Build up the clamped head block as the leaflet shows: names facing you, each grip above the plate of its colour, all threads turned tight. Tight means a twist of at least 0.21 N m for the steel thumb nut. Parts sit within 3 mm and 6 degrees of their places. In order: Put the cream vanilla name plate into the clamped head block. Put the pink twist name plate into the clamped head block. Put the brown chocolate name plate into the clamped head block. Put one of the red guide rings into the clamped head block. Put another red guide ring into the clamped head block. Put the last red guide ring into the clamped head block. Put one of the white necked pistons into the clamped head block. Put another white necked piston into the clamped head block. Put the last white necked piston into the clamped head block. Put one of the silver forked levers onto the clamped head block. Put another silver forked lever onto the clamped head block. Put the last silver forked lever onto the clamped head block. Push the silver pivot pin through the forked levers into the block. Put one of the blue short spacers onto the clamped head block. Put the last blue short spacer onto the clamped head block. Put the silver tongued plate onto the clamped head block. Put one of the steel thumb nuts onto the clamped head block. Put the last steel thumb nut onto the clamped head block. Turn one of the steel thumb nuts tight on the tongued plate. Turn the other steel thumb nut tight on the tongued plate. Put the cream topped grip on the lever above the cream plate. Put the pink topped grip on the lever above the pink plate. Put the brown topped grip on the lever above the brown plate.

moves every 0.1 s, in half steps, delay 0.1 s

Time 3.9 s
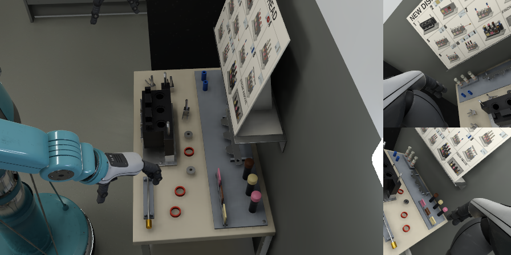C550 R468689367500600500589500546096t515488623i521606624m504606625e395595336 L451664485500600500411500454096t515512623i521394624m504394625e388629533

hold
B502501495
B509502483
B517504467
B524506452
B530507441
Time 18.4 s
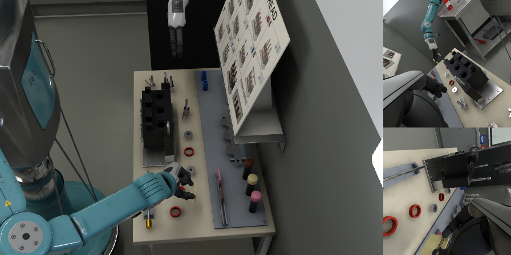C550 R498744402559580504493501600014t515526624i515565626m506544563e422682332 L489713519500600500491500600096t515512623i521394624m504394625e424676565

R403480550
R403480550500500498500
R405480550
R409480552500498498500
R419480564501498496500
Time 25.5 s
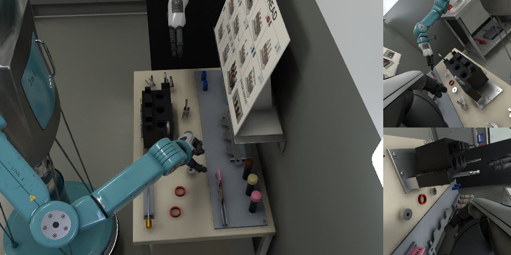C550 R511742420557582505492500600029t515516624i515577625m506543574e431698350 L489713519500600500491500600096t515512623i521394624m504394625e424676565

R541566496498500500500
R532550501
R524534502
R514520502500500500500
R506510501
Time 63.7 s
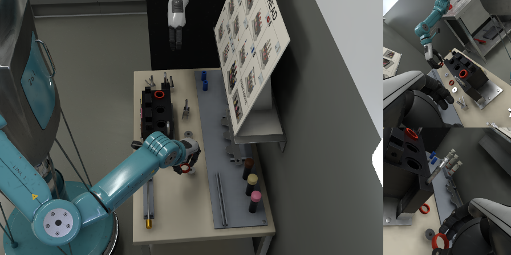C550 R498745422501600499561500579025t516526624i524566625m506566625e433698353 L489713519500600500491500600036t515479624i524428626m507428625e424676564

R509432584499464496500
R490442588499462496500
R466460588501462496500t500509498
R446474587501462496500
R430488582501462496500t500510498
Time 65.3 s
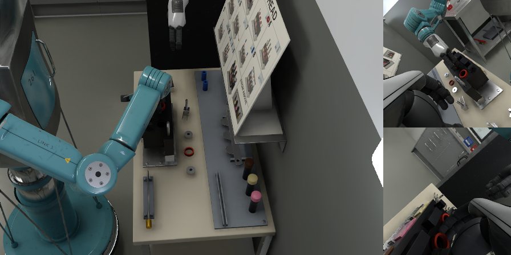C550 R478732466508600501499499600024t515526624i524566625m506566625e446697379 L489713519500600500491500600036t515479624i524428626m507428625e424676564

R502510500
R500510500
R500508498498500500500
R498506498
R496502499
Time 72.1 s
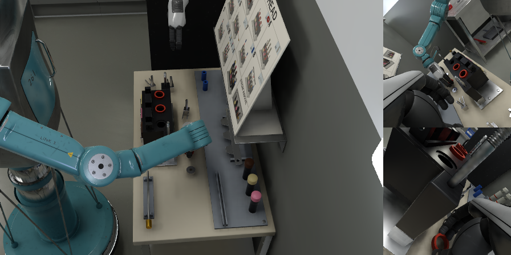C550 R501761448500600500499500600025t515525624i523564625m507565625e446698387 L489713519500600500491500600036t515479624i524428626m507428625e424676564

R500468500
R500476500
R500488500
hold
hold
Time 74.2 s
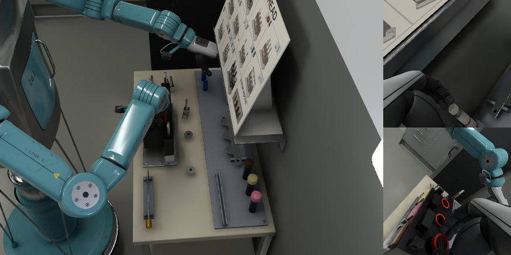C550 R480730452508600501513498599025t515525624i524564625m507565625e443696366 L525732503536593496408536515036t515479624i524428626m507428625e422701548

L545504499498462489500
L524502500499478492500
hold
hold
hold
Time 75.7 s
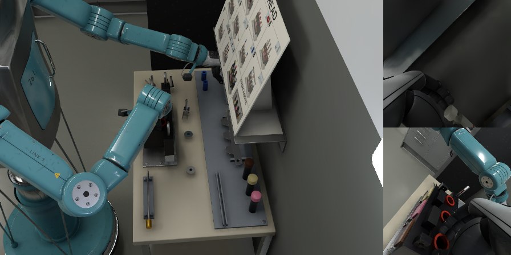C550 R480734452501600500513500599025t515525624i523564625m507565625e442697367 L537741504542590504410543493036t515479624i524428626m507428625e427705529

hold
R500502500
Rt500508498i500497499m499496499 Lt500498500i500503500m500503500
Rt500503500i500499500m500499500 Lt500496500i500506500m500505500
Rt500499500i500501500m500501500 L502502500m500505500
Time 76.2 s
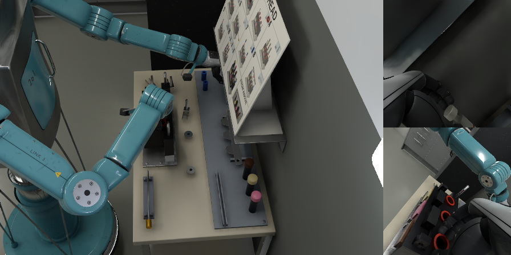C550 R480734452500600500513500599025t515525624i524564625m506565625e443697367 L537741504542590504410543493034t515478624i524429626m507429625e427706529

Ri499502500 Lt500496500i500506500m500505500
Rt500498500i499502500m500502500 L500500498t500497500i500506500m500505500
Rt500497500i500503500m500502500 Lt500497500i500506500m500505500
Rt500495500i500504500m500504500 Lt500497500i500506500m500505500
Rt500494500i500504499m500504499 Lt500497500i500506500m500505500
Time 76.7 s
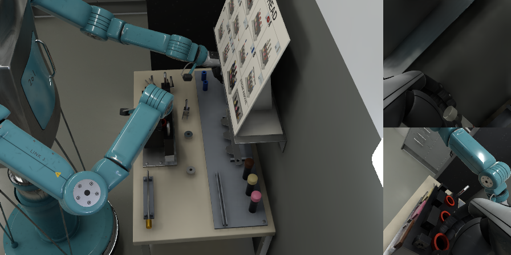C550 R480734452500600500513500599029t515523624i524567626m507568625e443697368 L537741504542590504410543493020t516473624i524438626m507437625e427705529

Rt500494500i500504500 Lt499496500i500506500m500505500
Ri500502500m500501500 Lt499500500i500502499m500501499
Rt500501500 Lt500492498i499504498m499503498
Rt500503500 Lt502485496i498506497m499506497
R500498500 Lt503480494i498509497m499508497
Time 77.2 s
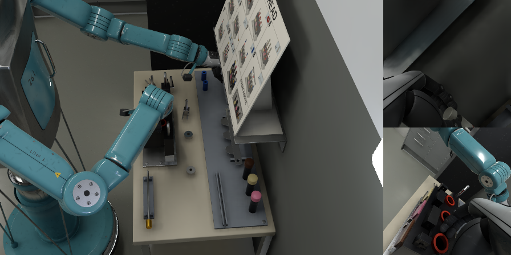C550 R480734452500600500513500599038t515518624i524570625m507571625e443697367 L537741504542591504410542493015t515471624i524442625m506440625e427705529

R500478500 L500494500m500508496
R502452498i500501500m500501500 L500486500t502482494i498510496m500510496e505492509
R506426487498496500500t500501500i500501500 L500480500
R513414472498490500500 L500476502
R525430447500488500500 L500474500
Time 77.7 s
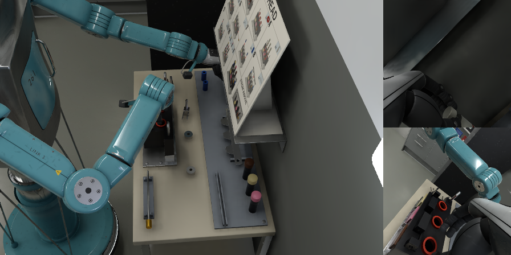C550 R480723450501600500511500599036t515520624i524572625m507572625e445693367 L537738504542591504410543493012t516469624i524443625m506441625e428704530

R536458425500488502500 L502476500
R542482412500486502500 L500484498
R543494408500486500500
R543500406500488500500
R543500408500490500500
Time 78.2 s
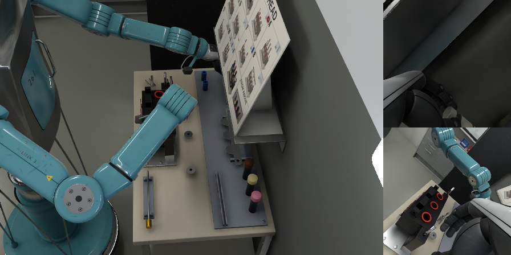C550 R490715429500600500498500600036t515521624i524572625m507572625e445685358 L537734504542591504410543493012t516469624i524443625m506441625e428703532

R536496423498490500500
R525492443498492500500
R513492470
hold
hold
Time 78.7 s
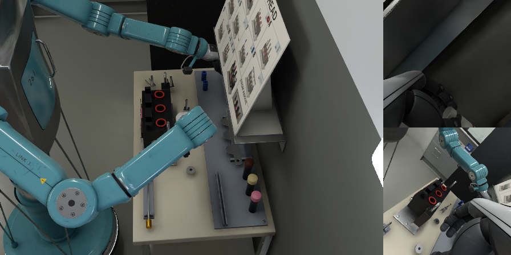C550 R497713414500600500492500600036t515521624i524572625m507572625e444681354 L537734504542590504410543493012t516469624i524443625m506441625e428703532

hold
hold
L476500498500510500500
L448498496500520502500
L423494490500530502500
L411486474500540500500
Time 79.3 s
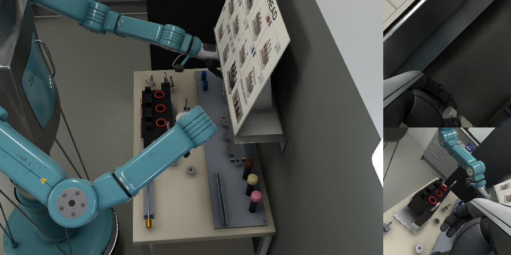C550 R497713414500600500492500600036t515521624i524572625m507572625e445681354 L529734503542591500409542502012t516469624i524443625m506441625e424705537

L417472448502544502500
L432458429502544502500e495472546
L444450420502544502500
L448450419500544502500
L446450421500542502500
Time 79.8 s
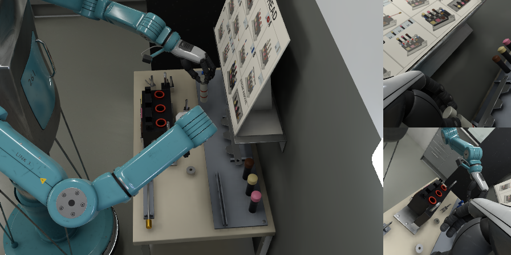C550 R497713414500600500492500600036t515521624i524572625m507572625e444681354 L510724486539591486417541537012t516469624i524443625m506441625e418702551

L444450420500542502500
L437452421502544502500
L433454425502544502500
L430456428500544502500
L428460432500542500500
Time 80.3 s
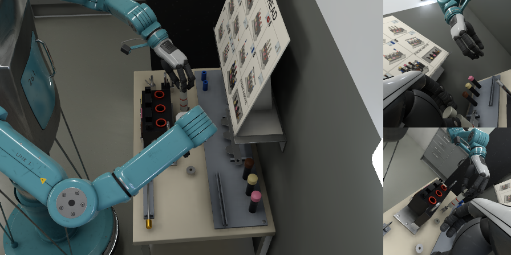C550 R497713414500600500492500600036t515521624i524572625m507572625e444681354 L496713467531592475434540563012t516469624i524443625m506441625e424694552

L429468436500540500500
L436480443502536502500
L463500466500522502500
L488518488t500482494i498509497
L498516498
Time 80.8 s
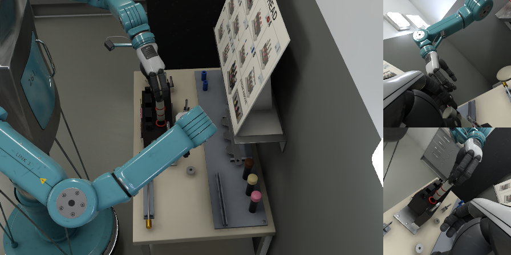C550 R497713414500600500492500600036t515521624i524572625m507572625e444681354 L479708452521592467457539581012t516469624i524443625m506441625e429690550

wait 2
L500500500
hold
L502506502
L502512500502500502500
L500514500
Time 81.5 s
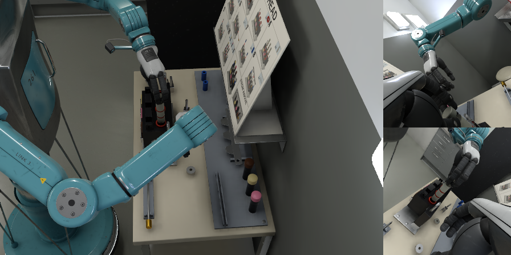C550 R497713414500600500492500600036t515521624i524572625m507572625e444681354 L479709452521592467457539581012t515469624i524443625m506441625e428692550

L500510500
L500508500
L500506500
L500504500
hold
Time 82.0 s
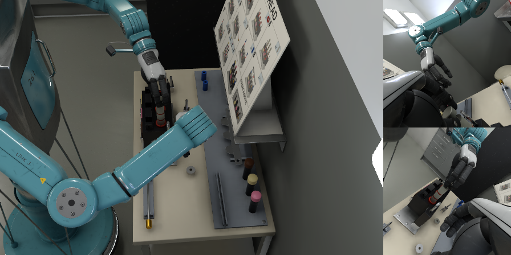C550 R497713414500600500492500600036t515521624i524572625m507572625e444681354 L479712452520592467456538581012t515469624i524443625m506440625e427692550

hold
hold
L500516500
L500532500
L500538500
L500538500
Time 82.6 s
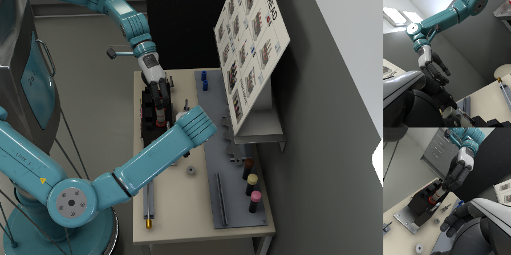C550 R497713414500600500492500600036t515521624i524572625m507572625e444681354 L479716452520592467456538582012t515469624i524443625m506440625e426694550

L500540500
L500540500
L500538500
L500536502
L500526502
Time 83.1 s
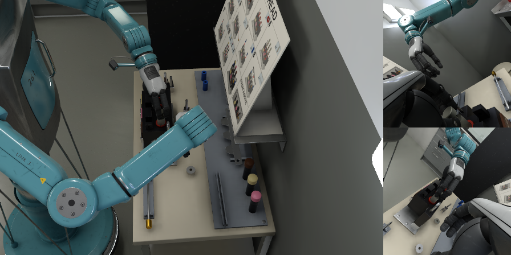C550 R497713414500600500492500600036t515521624i524572625m507572625e444681354 L480725452520592467456538582012t515469624i524443625m506440625e423698549

L500516500
L500508500
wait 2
Lt501491498i499505499m500505498
Lt500501500i500501500m500501500
Li500499500m500499500
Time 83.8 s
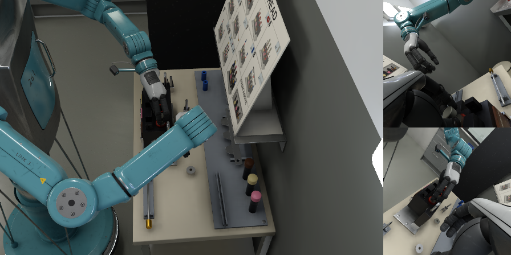C550 R497713414500600500492500600036t515521624i524572625m507572625e444681354 L480730452520592467456538581013t515469624i524442626m507440625e422699549

Lt500502500i500498500m500498500
Lt500502500m500498500
Lt500503500i500497500m500497500
Lt500509500i500488499m500490499
Lt500512500i500488499
Lt500507501
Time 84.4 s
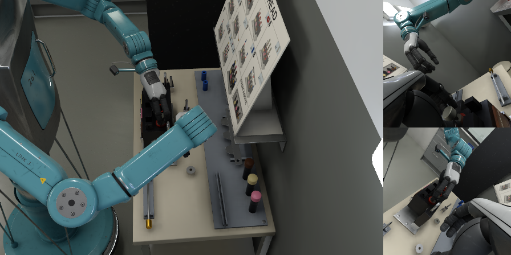C550 R497713414500600500492500600036t515521624i524572625m507572625e444681354 L480730452520592467456538582023t515474624i524437626m507435625e422699549

L500500500t500501500m500497500
L500488500t500497500
L502464502
L517458521498490500500
L540478553498474500500
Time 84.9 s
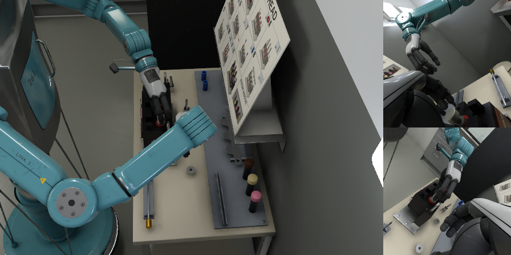C550 R497713414500600500492500600036t515521624i524572625m507572625e444681354 L480727452520592467456538581036t515479624i524428625m507428625e423698549

L557500578498462500500
L561510587498458500500
L559512588500456498500
L559514588500456498500
L559516588500458498500
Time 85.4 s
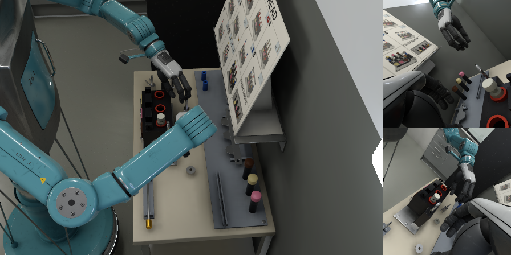C550 R497713414500600500492500600036t515521624i524572625m507572625e444681354 L494726472530592474433540563036t515478624i524428625m507428625e417700554

L561514589500458498500e486512502
L561514589498456498500e488512496
L561514587498456498500
L560514584500458498500
L564514585500458498500
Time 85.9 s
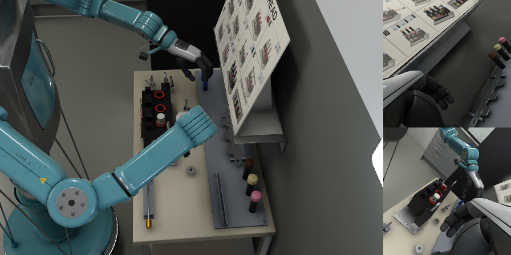C550 R497713414500600500492500600036t515521624i524572625m507572625e444681354 L510730496539591486414541531036t515478624i524428625m507428625e413703554

L571512578500456498500
L580510567500456498500
L577516549500464498500
L562532528500476498500
L543538513502488498500
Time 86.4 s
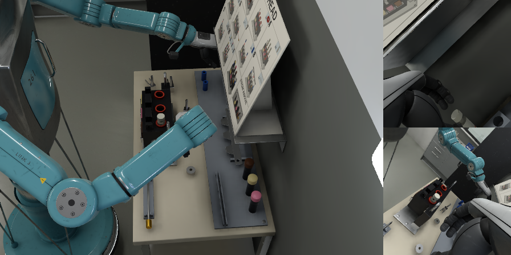C550 R497713414500600500492500600036t515521624i524572625m507572625e444681354 L529733516542591501409542498036t515478624i524428625m507428625e420705544

L526534502
L514522498
L505512497
hold
L500500500
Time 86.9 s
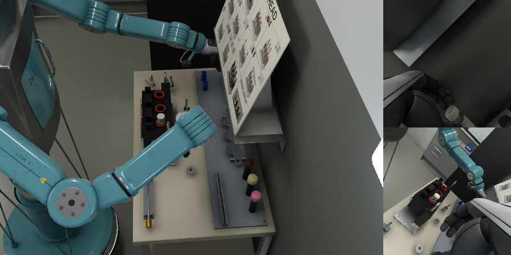C550 R497713414500600500492500600036t515521624i524572625m507572625e444681354 L536741518542591504410542493036t515478624i524428625m507428625e424705537

hold
Lt500496500i500504500m500504500
L500500498
Lt500496500m500504500
Lt500497500i500504500m500504500
Lt500497500m500504500
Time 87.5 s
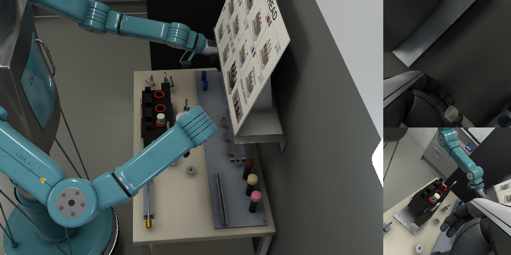C550 R497713414500600500492500600036t515521624i524572625m507572625e444681354 L536741518542591504410542493028t515475624i524431625m507432625e424705537

Lt500497500i500504500m500504500
Lt500497500i500504500m500504500
Lt500497500m500504500
Lt500496500i500504500m500504500
Lt500501500i500504500m500499500
Lt500497500i499501500m500501500
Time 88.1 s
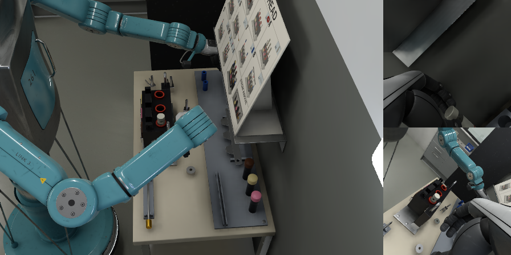C550 R497713414500600500492500600036t515521624i524572625m507572625e444681354 L536741518542591504410542493019t515471624i524437625m507438625e424705537

L500502500t501490497i499503499m499505498
Lt501482495i498506498m499508497
Lt501487496i499505498m500506497
L500496500t501487497i499507498m500506498
L500490500
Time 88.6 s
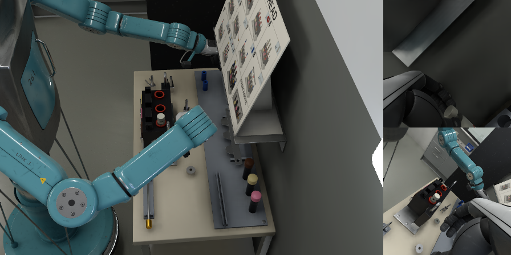C550 R497713414500600500492500600036t515521624i524572625m507572625e444681354 L536741518542591504410542493016t516469624i524438625m506439625e424705537

L500482500t501487496m500507498
L500478500
L500474500
L498474500t500486496i499507498
L498480500
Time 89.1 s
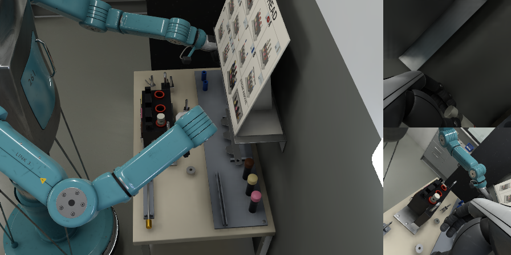C550 R497713414500600500492500600036t515521624i524572625m507572625e444681354 L536736518542591504410542493015t516469624i524438625m507439625e424704538

L500490500i499508498m499508497
Lt501485495
hold
Lt501484495i498508497
L488498496500504500500m500508496
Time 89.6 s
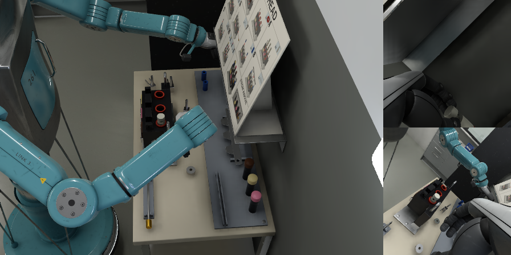C550 R497713414500600500492500600036t515521624i524572625m507572625e444681354 L536734518542591504410542493015t515468624i524438625m506439625e424704539

L467494489500512500500e476504535
L443488479500522498500t502483494m500509496e461504555
L420482469498532498500i498509497
L414474456498538500500
L420468443500540500500
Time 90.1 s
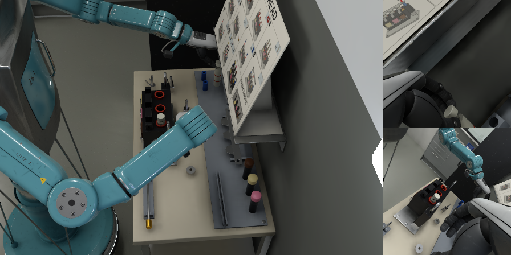C550 R497713414500600500492500600036t515521624i524572625m507572625e445681354 L522731512543590496411544510014t515468624i524438625m507439625e417705549

L427462434500540500500
L432460431498540500500
L434456429498540500500
L436456429498540500500
L438456430498538500500
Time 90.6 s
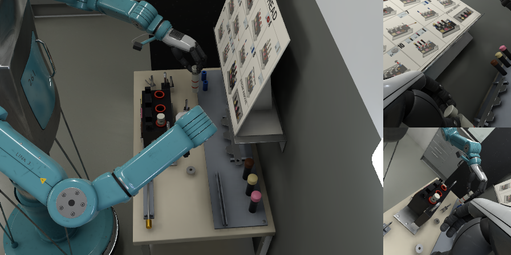C550 R497713414500600500492500600036t515521624i524572625m507572625e444681354 L503720494540590481420545541014t515468624i524438625m507439625e411700560

L436456429498538500500
L436456429500540500500
L436456429500540500500
L438462431498538500500
L441474438498534500500
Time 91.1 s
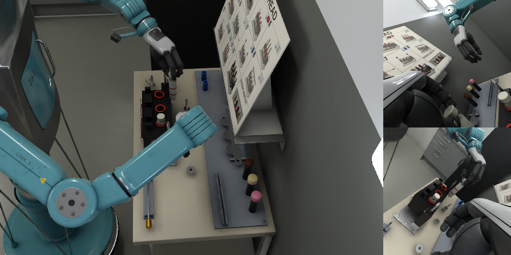C550 R497713414500600500492500600036t515521624i524572625m507572625e445681354 L486709474532589468439545565014t516468624i524438625m507439625e414693563

L456492457498526502500
L479510480
L495518495500504500500
hold
L500502500
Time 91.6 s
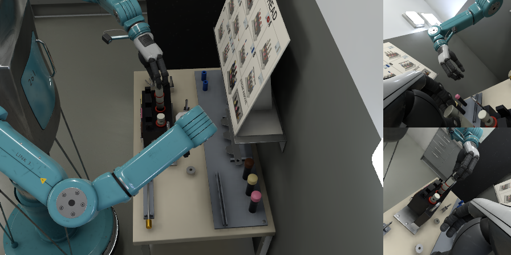C550 R497713414500600500492500600036t515521624i524572625m507572625e445681354 L478709467526589463450545574014t516468624i524438625m507439625e416692562

hold
Lt500483495i499509497
L502502502500500502500
L502508502501500504500
L502510502
L500508500
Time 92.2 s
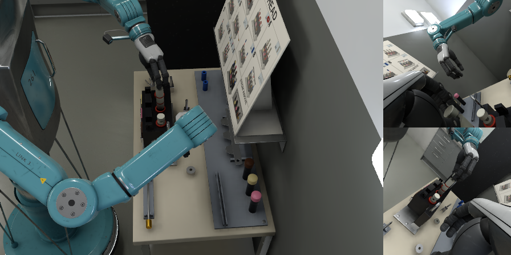C550 R497713414500600500492500600036t515521624i524572625m507572625e444681354 L479710467525590463449544574014t515468624i524438625m507439625e416692562

L500508500
L500508500
L500506500
hold
hold
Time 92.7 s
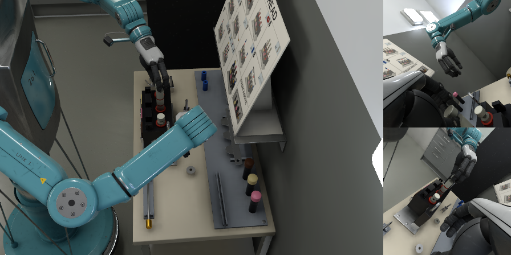C550 R497713414500600500492500600036t515521624i524572625m507572625e444681354 L479712467525590463449544574014t515468624i524438625m507439625e416693562

L500500500
hold
L500508500
L500524500
L500536500
L500540500t502483494
L500538500
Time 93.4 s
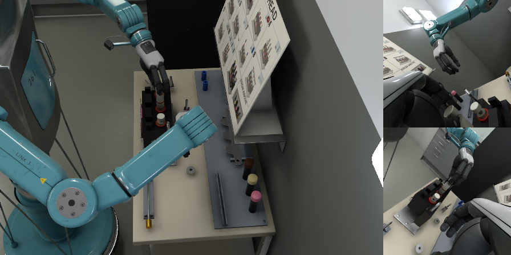C550 R497713414500600500492500600036t515521624i524572625m507572625e444681354 L479717467525590463449544574014t515468624i524438625m507439625e415695561

L500538500
L500538500
L500538500
L500534500
L498522500
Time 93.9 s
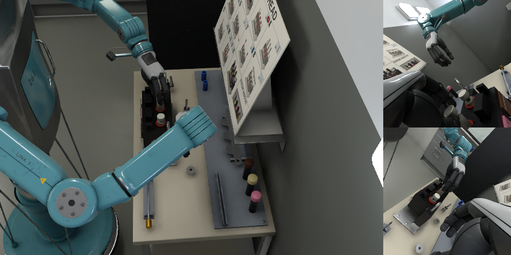C550 R497713414500600500492500600036t515521624i524572625m507572625e444681354 L479726467525590463449544574014t515468624i524438625m507439625e412698560

L498512500
L500504500
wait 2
Lt501492498i499505499m500505499
Lt500501500i500501500m500501500
Li500499500m500499500
Lt500501500i500498500m500498500
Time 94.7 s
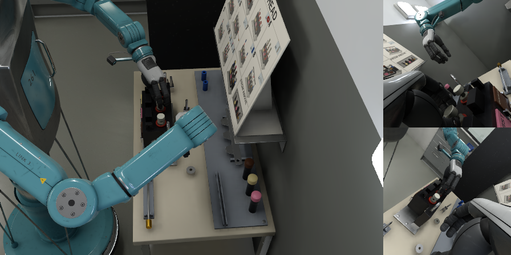C550 R497713414500600500492500600036t515521624i524572625m507572625e444681354 L479730467525590463449544574016t515470624i524438625m507438626e411699560

Lt500501500i500498500
Lt500502500i500497500m500497500
Lt500509500i500492500m500490499
Lt500511500m500491500
Lt500509500m500494500
Lt500503500i499498500
L500486500t500500501
